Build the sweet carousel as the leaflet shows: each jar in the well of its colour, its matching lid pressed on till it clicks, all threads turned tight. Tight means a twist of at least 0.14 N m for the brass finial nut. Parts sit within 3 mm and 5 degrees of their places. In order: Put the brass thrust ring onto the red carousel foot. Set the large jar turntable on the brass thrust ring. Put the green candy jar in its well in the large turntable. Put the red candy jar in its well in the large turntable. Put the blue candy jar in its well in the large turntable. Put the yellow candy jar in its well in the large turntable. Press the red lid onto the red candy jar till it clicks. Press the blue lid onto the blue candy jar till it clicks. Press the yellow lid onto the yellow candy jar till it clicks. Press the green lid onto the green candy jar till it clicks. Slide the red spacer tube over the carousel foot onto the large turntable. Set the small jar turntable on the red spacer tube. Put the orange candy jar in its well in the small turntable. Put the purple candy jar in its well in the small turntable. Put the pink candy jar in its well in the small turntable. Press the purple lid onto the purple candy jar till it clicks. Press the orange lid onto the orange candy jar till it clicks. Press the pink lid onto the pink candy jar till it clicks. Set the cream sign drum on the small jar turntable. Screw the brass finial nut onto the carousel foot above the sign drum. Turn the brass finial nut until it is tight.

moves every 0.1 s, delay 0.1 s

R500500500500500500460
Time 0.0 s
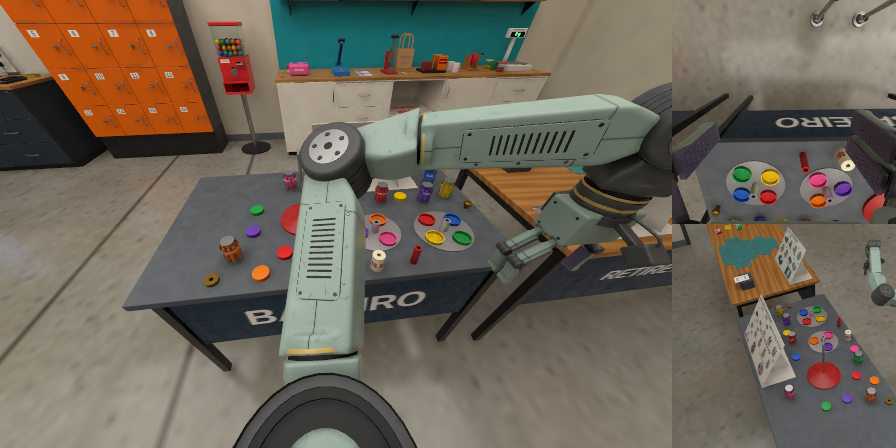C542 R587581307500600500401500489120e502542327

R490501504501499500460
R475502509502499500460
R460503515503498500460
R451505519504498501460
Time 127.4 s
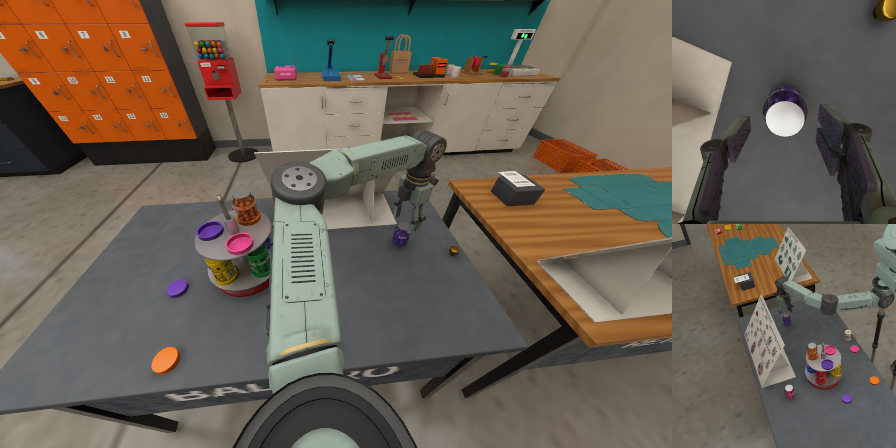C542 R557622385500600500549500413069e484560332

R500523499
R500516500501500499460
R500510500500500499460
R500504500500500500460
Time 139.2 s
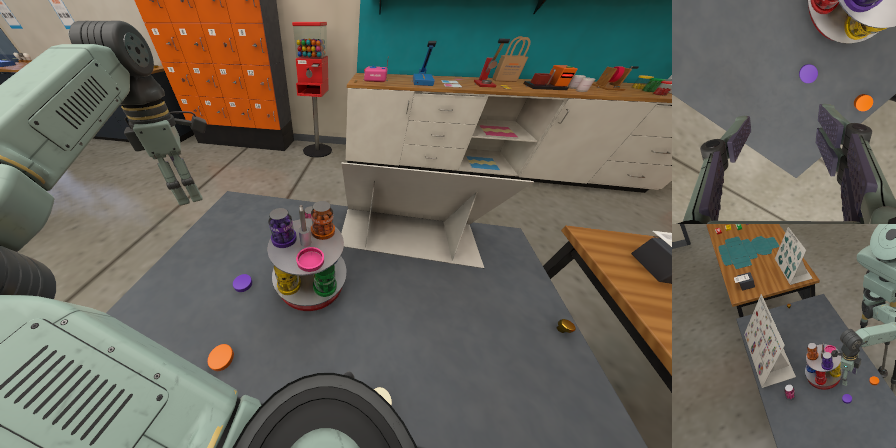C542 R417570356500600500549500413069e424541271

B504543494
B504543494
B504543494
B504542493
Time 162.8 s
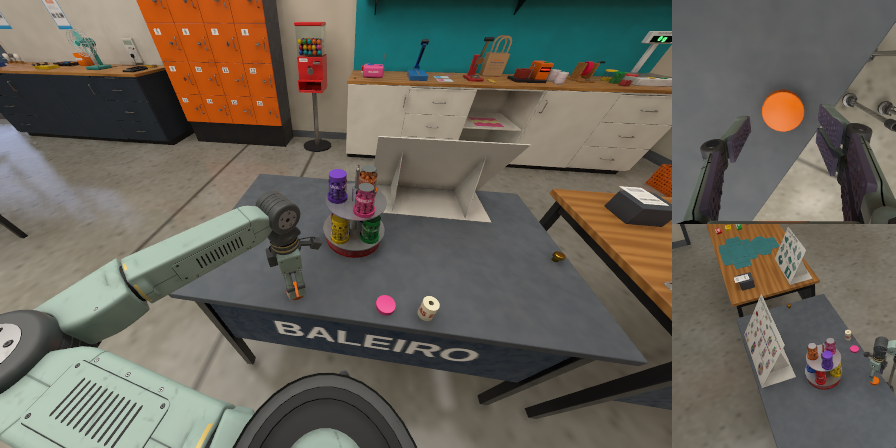C542 R472634336500600500535500406069e412572268

hold
R501511500
R501522501
R500526501
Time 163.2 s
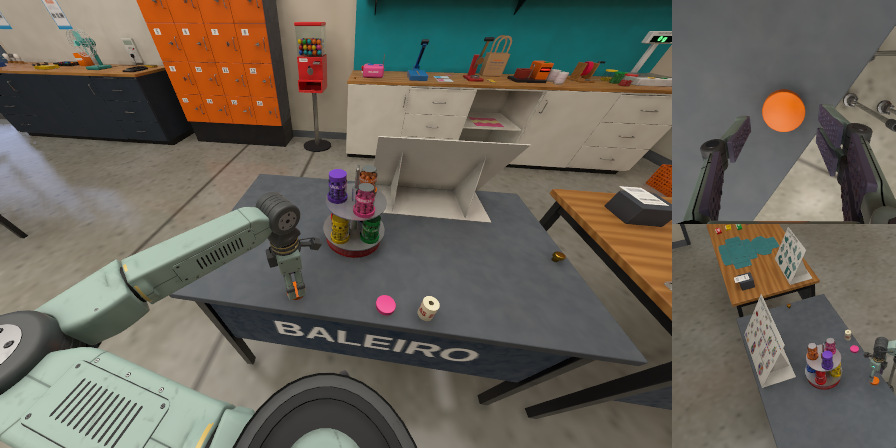C542 R472635336500600500535500406069e412573268

R500520501500500500460
R500512500500500500460
R500505500500500500460
R500501500500499500460
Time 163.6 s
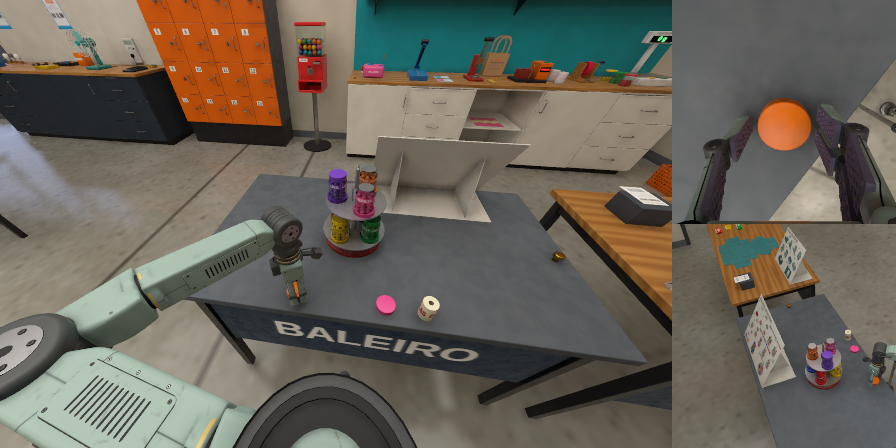C542 R472644337500600500535500406062e412577269

R500500500500499500460
R500500500500500500490
R500500500500500500490
R500500500500500500490
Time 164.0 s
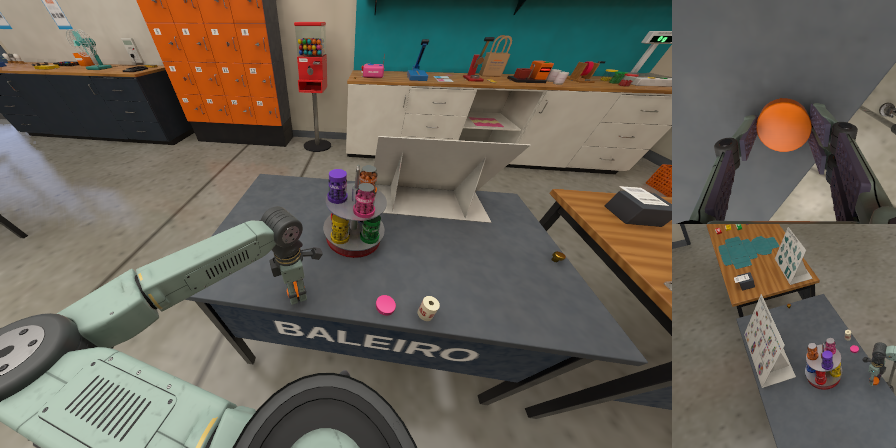C542 R472644337500600500536500407052e412577269

R500497500
R502485502
R504470506
R510459513
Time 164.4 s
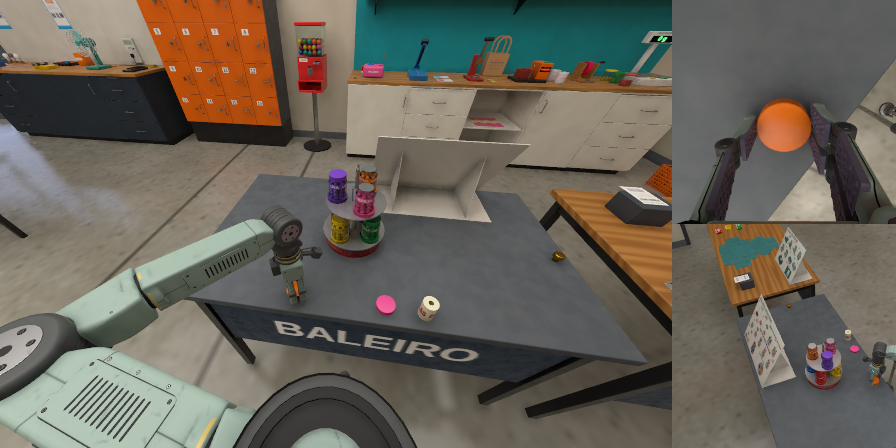C542 R472642337500600500536500407052e412576269

R515455519
R520454523
R521455525
R521456526
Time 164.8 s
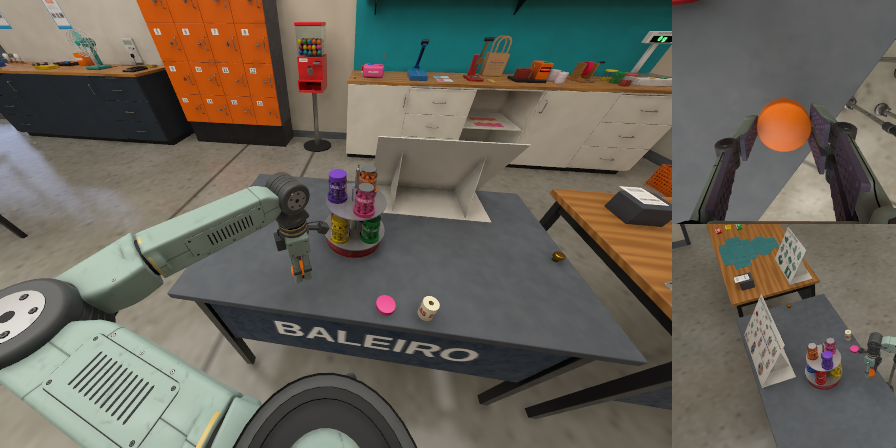C542 R477624344500600500536500407052e416566278

R522457528
R522458527
R523457527
R522457527
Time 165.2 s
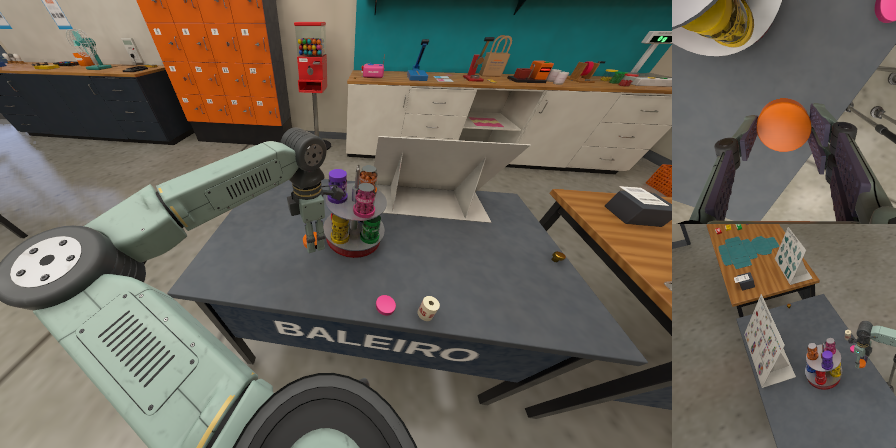C542 R486606355500600500536500407052e425557290

R522458528
R522458528
R522458527
R522457528
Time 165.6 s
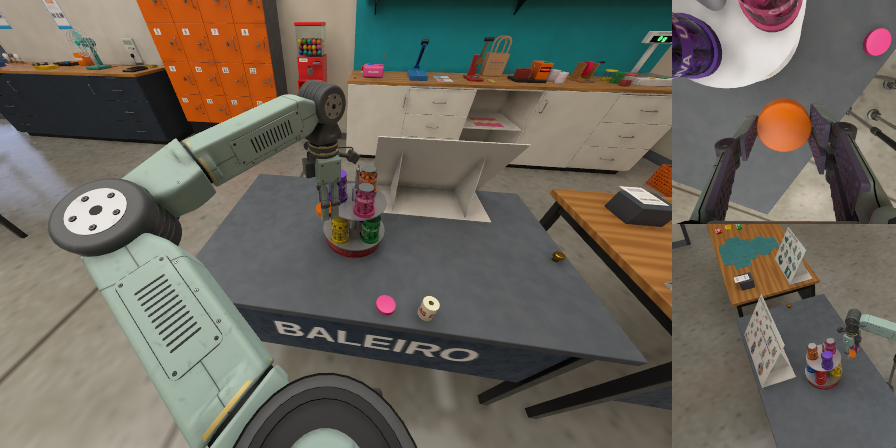C542 R495588366500600499536499407052e436548301

R522458528
R523461529
R525461531
R527467533
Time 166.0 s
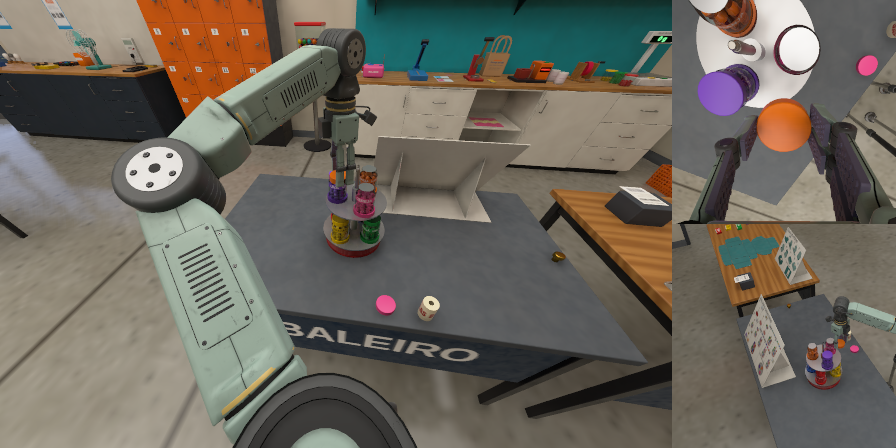C542 R505571378501600499536499407052e452540311

R529472536
R531488539
R531505540
R528524536
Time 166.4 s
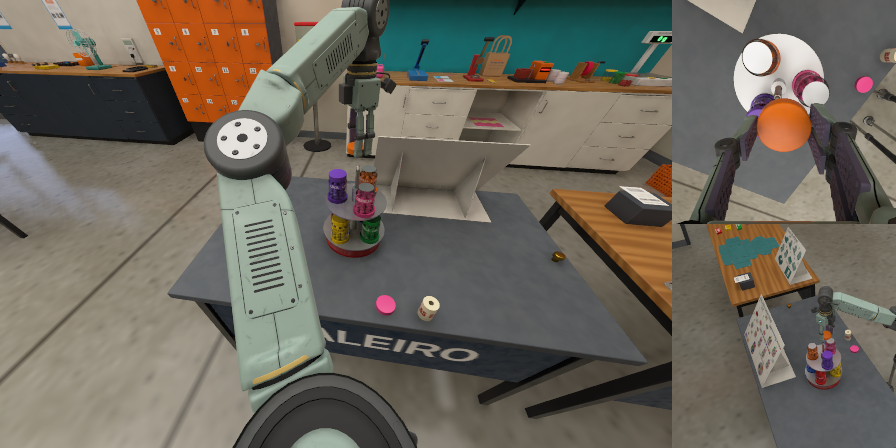C542 R517559392501600499536499407052e476536321

R522537529
R513541518
R506536510
R501522504
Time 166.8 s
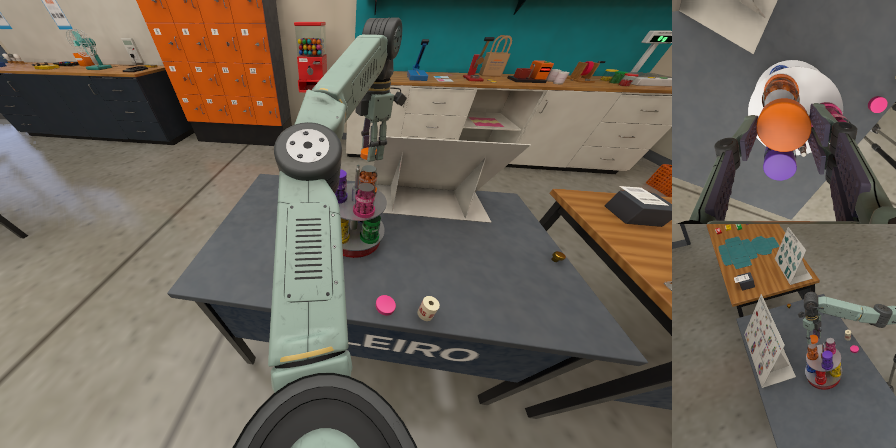C542 R526572404500600499536499407052e491543327

hold
hold
hold
hold
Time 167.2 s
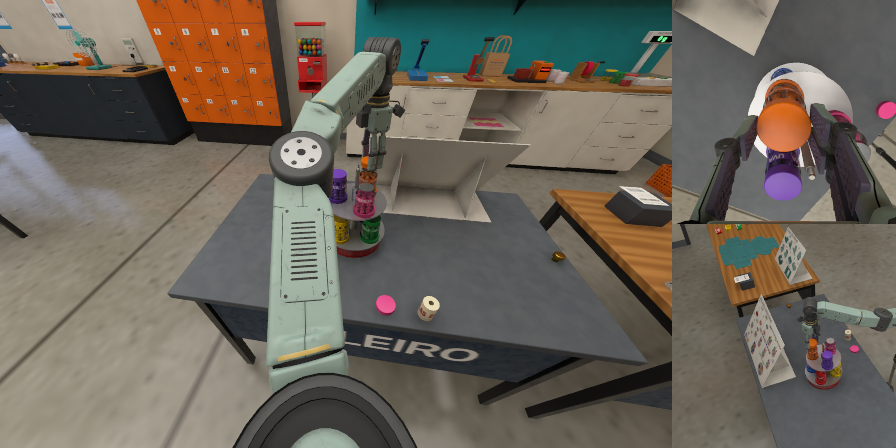C542 R526577405500600500536500407052e488545328

hold
R500501500
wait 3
R500506500
R501512499
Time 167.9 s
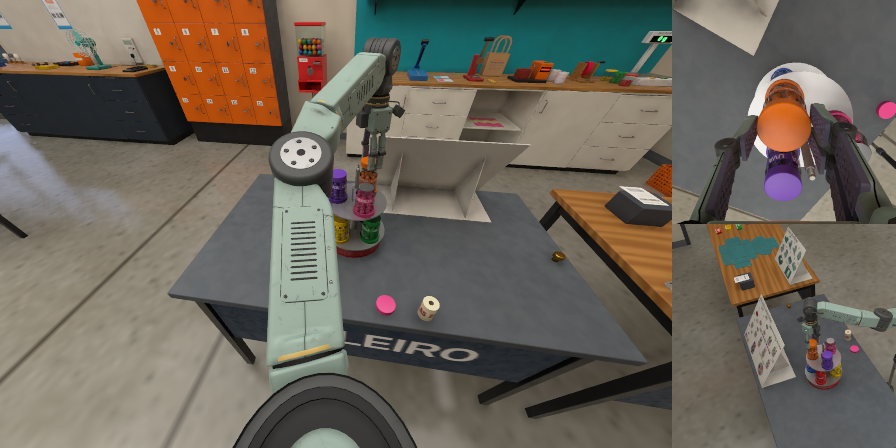C542 R526577405500600500536500407052e488545328

R500515500
R500513500
R500512500
R500511500
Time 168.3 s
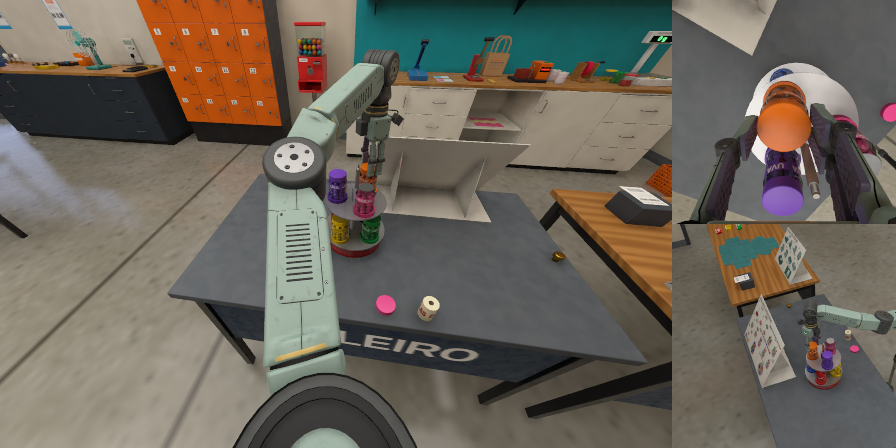C542 R526583405500600500536500407052e485547329

R500513500
R500516500
R499516501
R499516501
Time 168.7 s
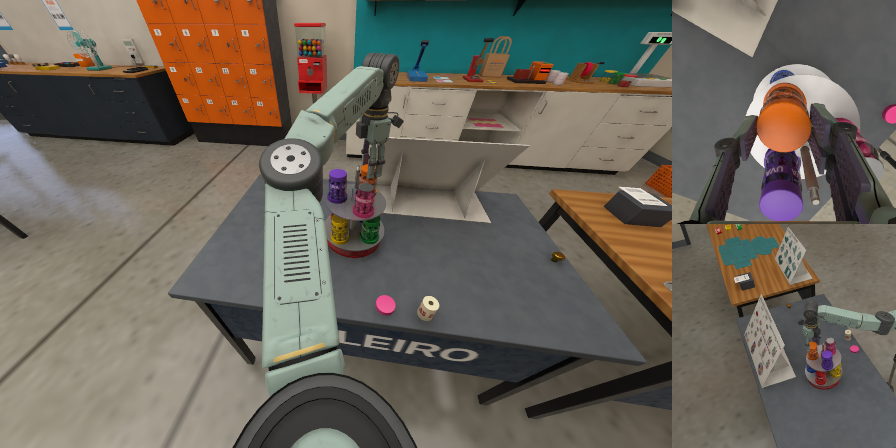C542 R527584405501600501536501407052e484548329

hold
hold
R499509500
R499502500
R499497500
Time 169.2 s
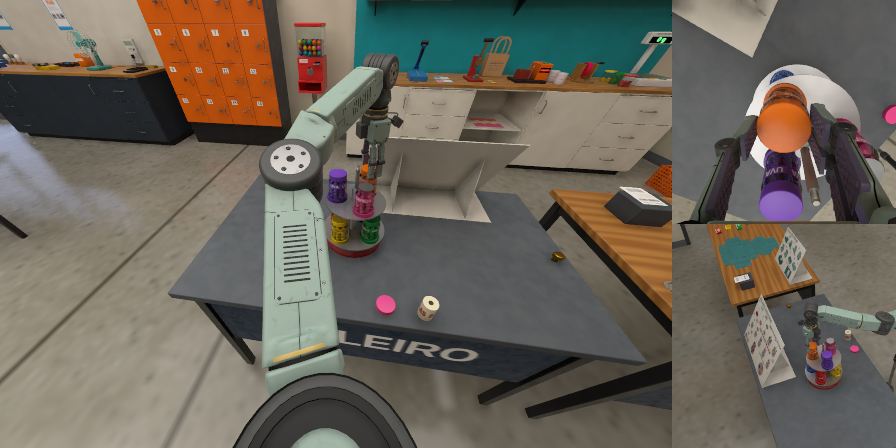C542 R527584405501600501536501407052e484548329

R499492500
R499492500
R500495500
hold
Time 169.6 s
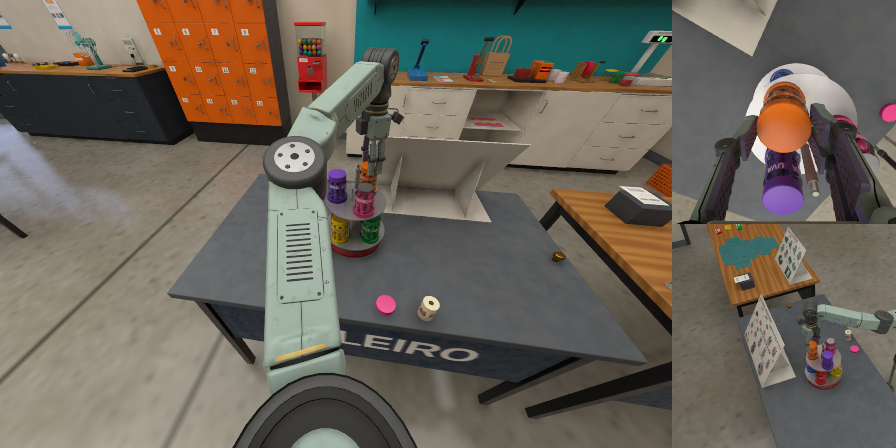C542 R526582405500600500536500407052e486547329

hold
R500502500
R500505500500500500514
R500505500
hold
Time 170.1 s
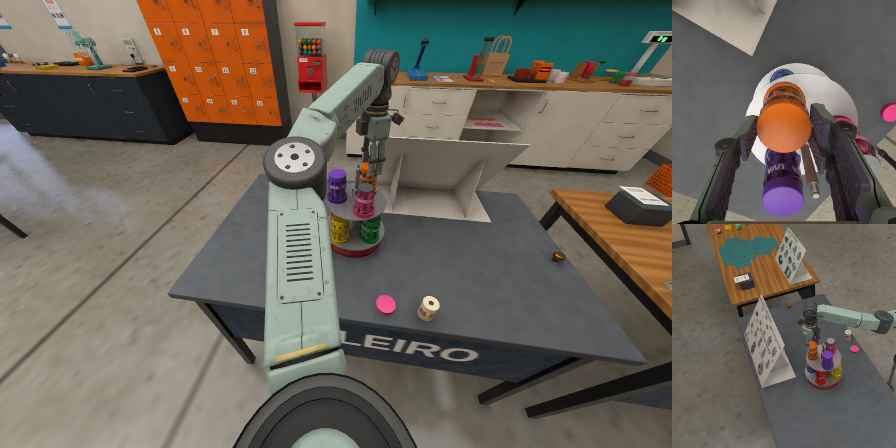C542 R527583405500600500536500407052e485547329

hold
hold
hold
R500498499
R501486497
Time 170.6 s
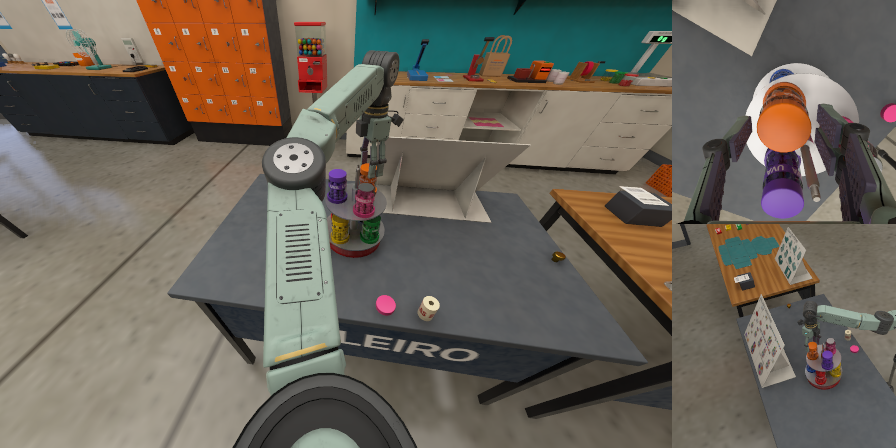C542 R527583405500600500536500407066e485548329

R504474492
R513475476500500500503
R520486460
R523497451
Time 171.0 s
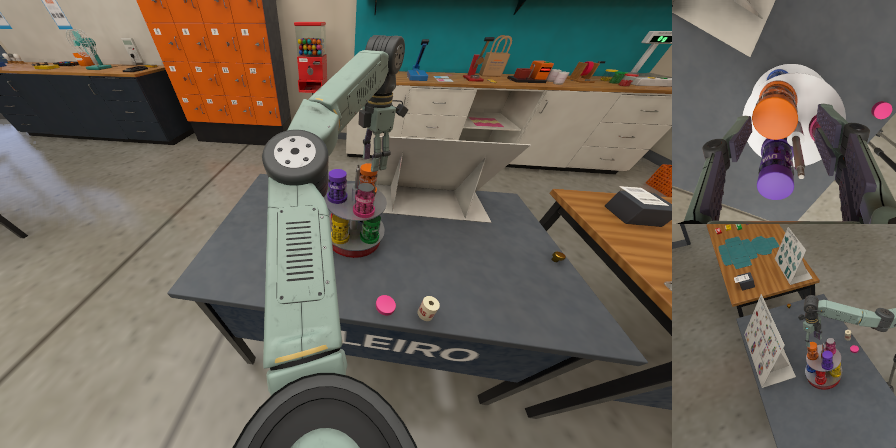C542 R529575401500600500536500407067e485544327

R522503450500500500500
R521509449
R517514449
R513520449
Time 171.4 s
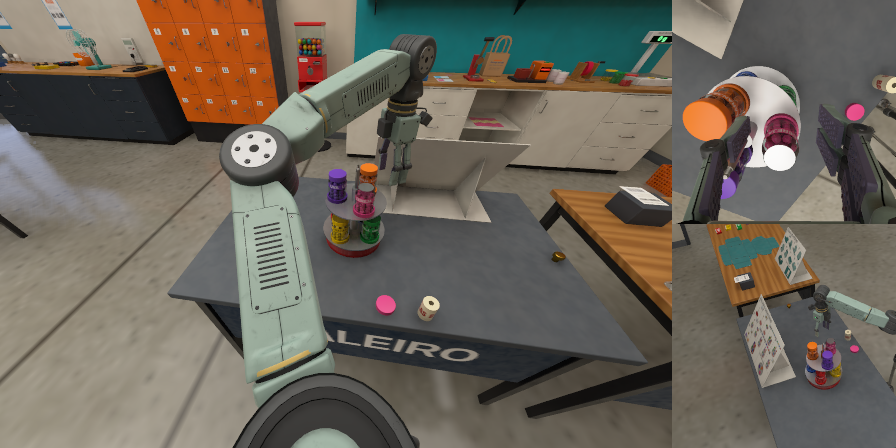C542 R538576381500600501536501407069e473541323

R509526452
R505531454
R502535458
R498540460
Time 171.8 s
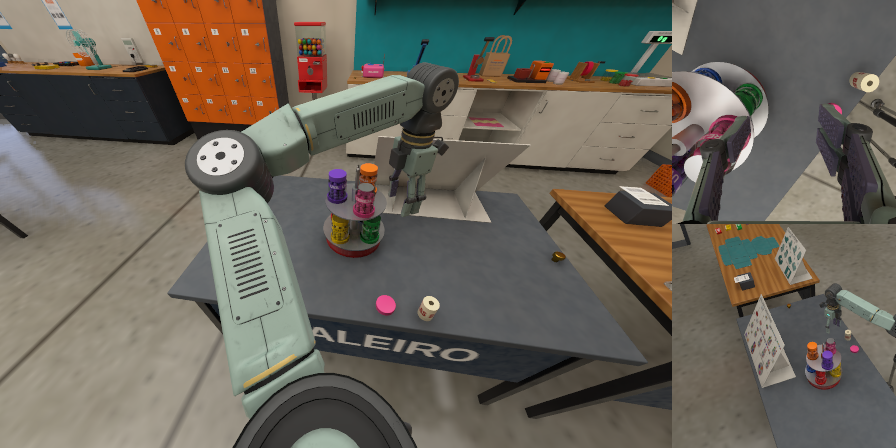C542 R542585361500600501536501407069e464542319

R495542463
R492544464e479520496
R492544466
R492545467
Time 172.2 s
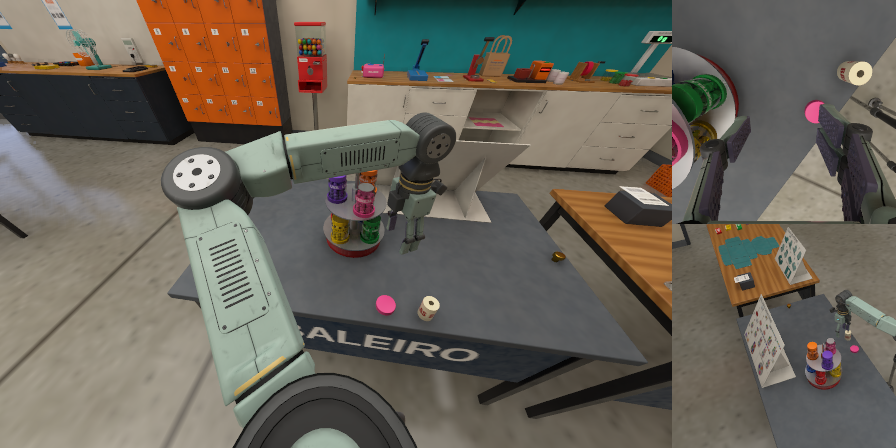C542 R540602345500600501536501407069e455548317

R492544467
R492544469
R493544471
R494541479
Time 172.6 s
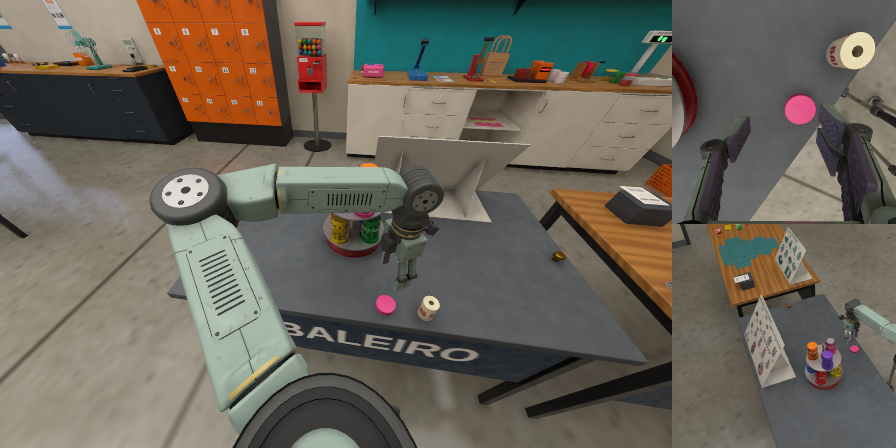C542 R537620332500600501536501407069e448555316

R496534487
R499519495
R500506498
R500500500
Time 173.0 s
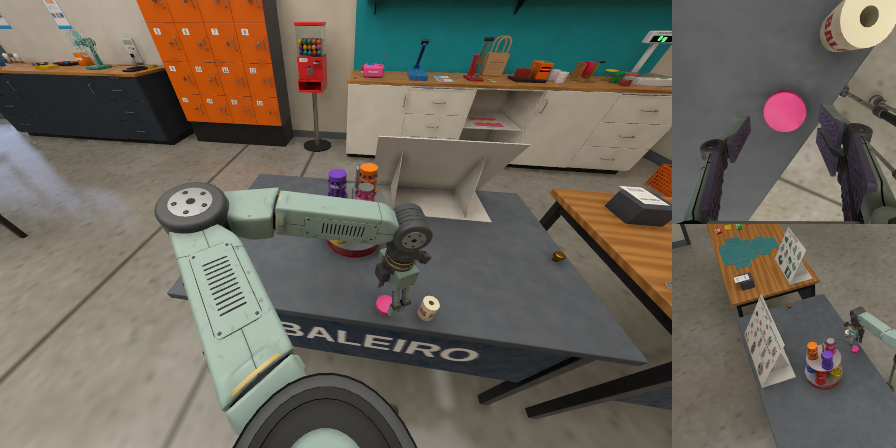C542 R536634326500600500536500407069e447560316

hold
R500502500
R500512500
R500521500
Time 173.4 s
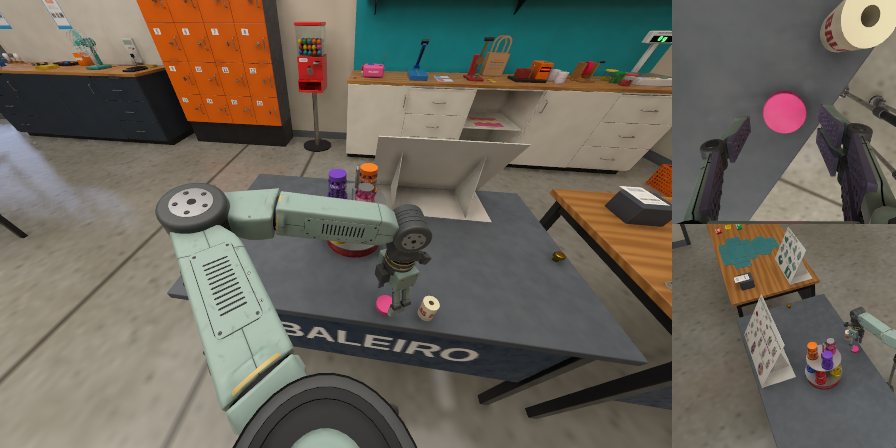C542 R536635326500600500536500407069e447560316

R500523500
R500519500500500500460
R500512500500500500460
R500506500500500500460
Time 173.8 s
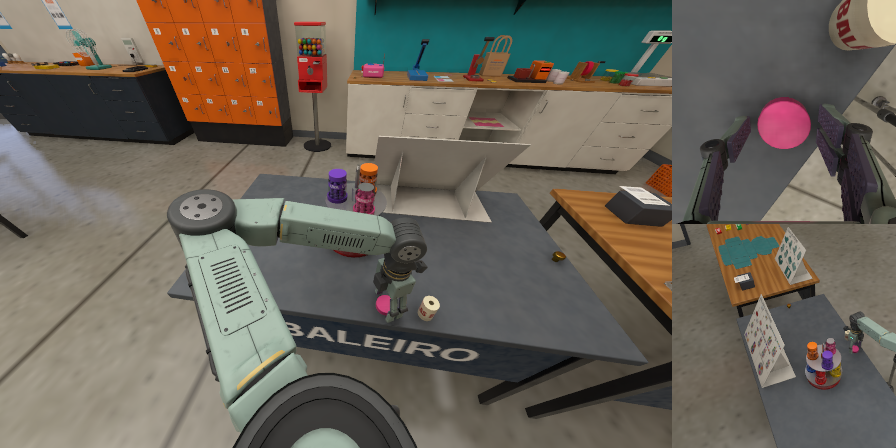C542 R536643326500600500536500407067e447564317

R500501500500500500460
R500500500500500500460
R500500500500500500490
R500500500500500500490
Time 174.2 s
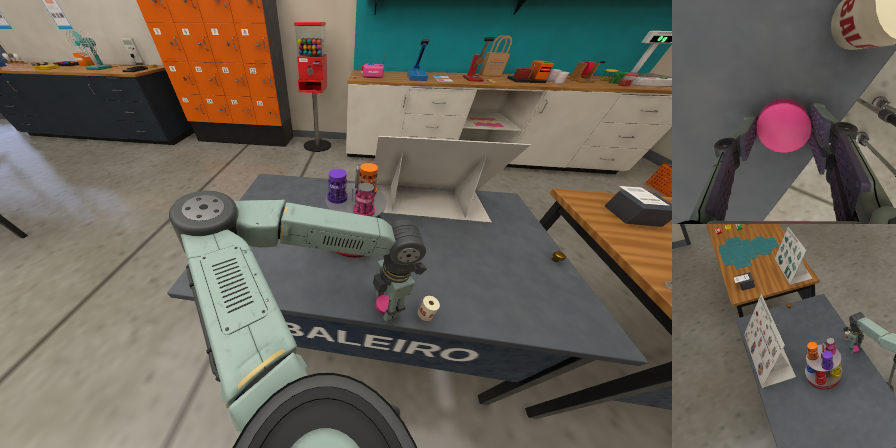C542 R536644326500600500536500407052e447565318

R500500500500500500490
R500497500
R499483502
R498467505500499500500
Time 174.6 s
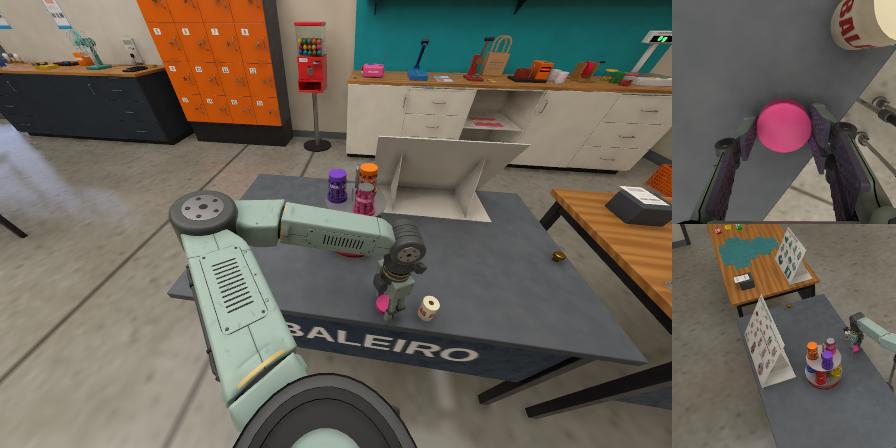C542 R536643326500600500536500407052e447565318

R497454511500496500500
R496449517500494500500
R495446521500493500500
R494447522499493500500e499481493
